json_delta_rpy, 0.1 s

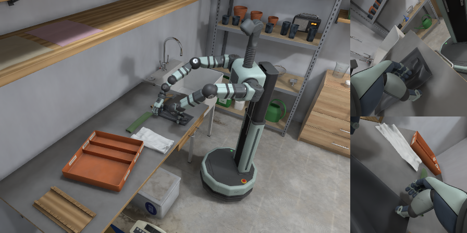R 661 -43 886, 1 1 -100, 67 74 1, 44, tips 13 11 105, 18 67 105, 3 68 105, -11 68 102. L 516 65 888, -1 0 -100, 44 90 -1, 45, tips 13 -11 105, 17 -68 105, 3 -68 105, -11 -68 102. Base. Camera 740 1450 2039, -11 -78 -62, -99 11 3

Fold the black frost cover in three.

{"right": {"position": {"x": -0.3, "y": -0.2, "z": -2.4}}, "left": {"position": {"x": 0.5, "y": 0.5, "z": -2.4}, "grip": 0.55}}
